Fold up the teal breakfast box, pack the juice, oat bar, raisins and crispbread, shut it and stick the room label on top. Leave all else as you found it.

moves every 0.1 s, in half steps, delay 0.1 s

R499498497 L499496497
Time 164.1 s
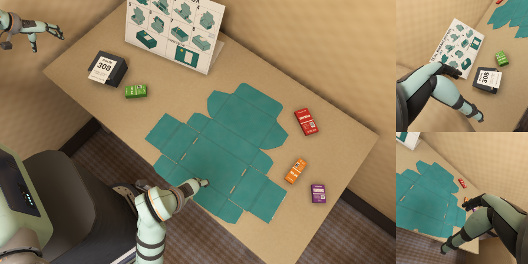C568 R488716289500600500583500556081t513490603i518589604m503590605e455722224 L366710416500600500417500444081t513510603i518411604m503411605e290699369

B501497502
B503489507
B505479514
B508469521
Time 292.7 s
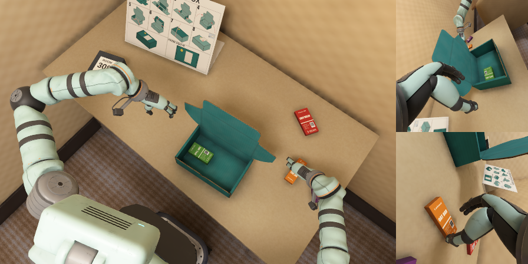C568 R588775321528589535422500563055t513506604i518573605m504574605e572708229 L464720353500600499400500509053t512494605i518428606m503427606e371693350

R496520498t500505500i500494500m500495500
R498508499t500505500i500495500m500495500
R499500497t500504500i500495500m500495500
Rt500504500i500495500m500495500
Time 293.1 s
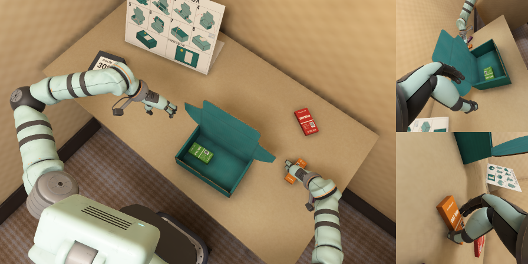C568 R588781321528589535422500563043t513512604i518566605m504569605e571712231 L464720353500600499400500509053t512494605i518428606m503427606e371693350

Rt500504500i500496500m500495500
Rt500504500i500496500m500495500
Rt500499500i500501500m500495500
Ri500501500m500495500
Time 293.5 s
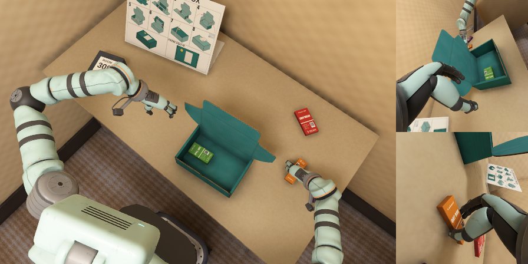C568 R588781321528589535422500563034t513516604i518562605m504563605e571712231 L464720353500600499400500509053t512494605i518428606m503427606e371693350

Rt500503500i500498500m499500500
Rt501512498i500493499m500499499
Rt501519497i500489498m500497499
Rt501518496i500489497m500495498
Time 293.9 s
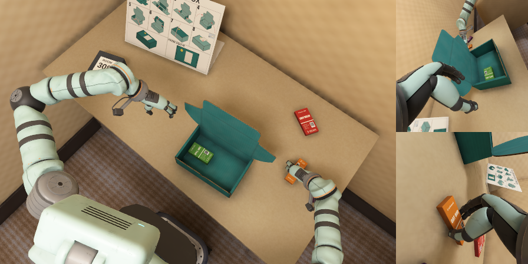C568 R588781321528589535422500563033t513516604i518561605m503561605e571712231 L464720353500600499400500509053t512494605i518428606m503427606e371693350

Rt501517496i499488497m500494498
R498490499i499487497m500493498
R495456497502500501500
R487420489505502503500t501517496
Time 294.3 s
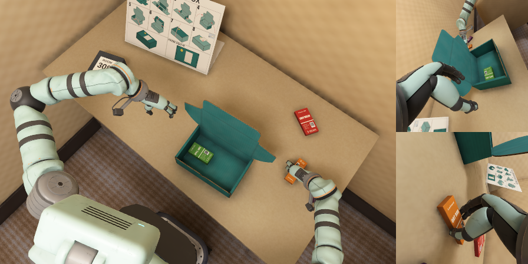C568 R588780321528589535422500563030t513518604i517561605m503561605e571711230 L464720353500600499400500509053t512494605i518428606m503427606e371693350

R460418469517508511500m501496499
R429432449529514519500
R412446434535516524500
R403458430540518527500
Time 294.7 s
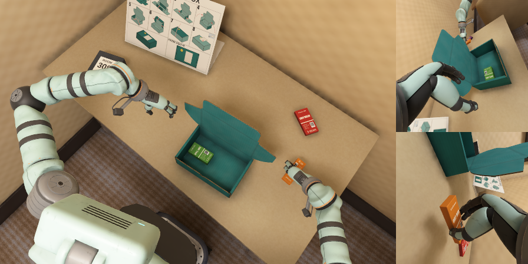C568 R579765316525586544427487567030t512518604i518561605m503559604e575703215 L464720353500600499400500509053t512494605i518428606m503427606e371693350

R399464430544518528500
R397466433542520528500
R393466456531530522500
R387468484519540521500
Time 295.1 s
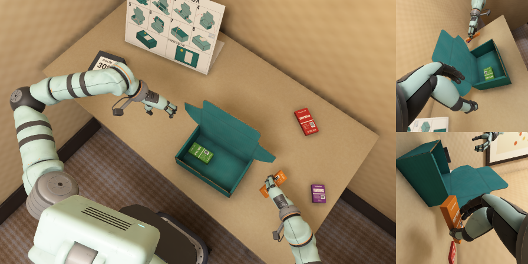C568 R557756301517573566443453567030t512518604i518561605m504559604e569710189 L464720353500600499400500509053t512494605i518428606m503427606e371693350

R398476521501548516500
R415488550481552511500
R420498563468552506500t503517496m500498500
R417498568464550505500e443612682
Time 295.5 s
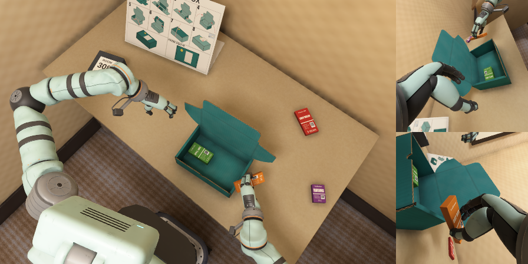C568 R536751305531575558476447581029t512518604i518561605m504558604e571715201 L464720353500600499400500509053t512494605i518428606m503427606e371693350

R416494570462552504500e396614687
R415490572464554505500e350608676
R416490575464554505500e316584655
R419494574466554505500e304546635
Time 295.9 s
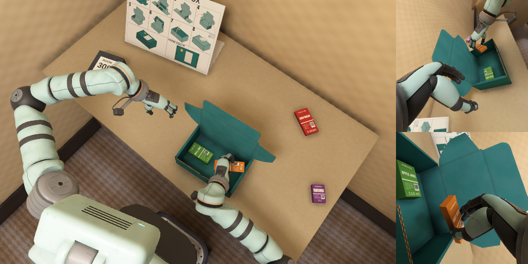C568 R519752320544588520514471595028t512518604i518561605m504556604e550740240 L465720353500600500400500509053t512494605i518428606m503427606e371693350

R422512571468552506500i499485497m500501501e323502609
R428536565471550505500e363466593
R450560542480532504500e440456562
R479578516493512501500e514464531
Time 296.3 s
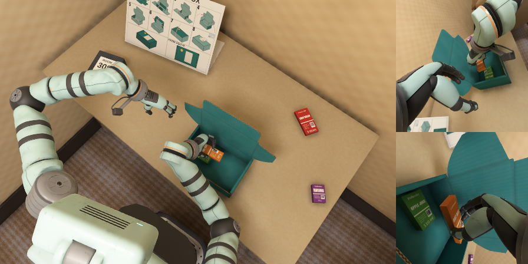C568 R502756335540590480550497586028t512519604i517562606m504557604e512742266 L464720353500600499400500509053t512494605i518428606m503427606e371693350

R497572501e538470519
R504556497e530476512
R503532499503502504500e516486508
Re508494506
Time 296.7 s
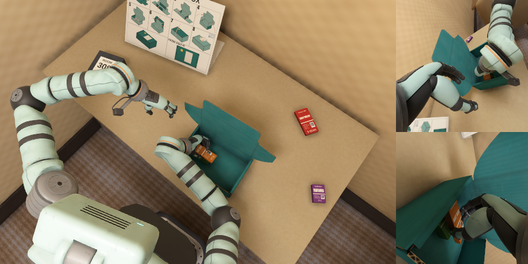C568 R498771337539589475555500584028t512519604i517562606m504557605e516736270 L464720353500600499400500509053t512494605i518428606m503427606e371693350

hold
Rt502514497i500486496m500502501
Rt502512498i500488497m500501501
Rt501505499i500495499m500501500
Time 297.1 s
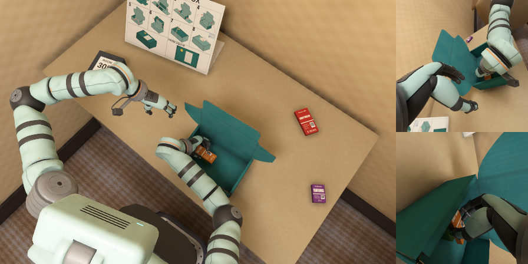C568 R498772337538589475555500583028t513519604i518562606m503557604e517735271 L464720353500600499400500509053t512494605i518428606m503427606e371693350

R500498496t500500499i499500500
Rt500499500i499501500
Rt500499500i500502500m500503501
Rt500498500i500502500m500504501
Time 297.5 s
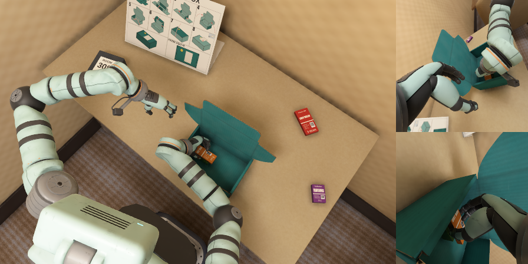C568 R498772337538589475555500583030t513517604i517563606m503557604e517736271 L464720353500600499400500509053t512494605i518428606m503427606e371693350

Rt500496500i500505500m500507501
Rt500491500i500508499m500515501
Rt500486500i500512499m500522501
Rt500483500i500514499m501528499
